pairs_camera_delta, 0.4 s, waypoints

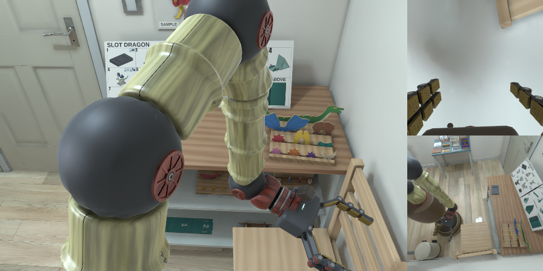R 332 239 719, 85 49 -19, 51 -64 57, 132. Base. Camera 1691, -4 -76 -65

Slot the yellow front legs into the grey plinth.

position x=+0 y=-1 z=+0 rotation rx=+0.0 ry=+0.1 rz=+0.0 | base forward=+67 left=+36 turn_left=-6.9
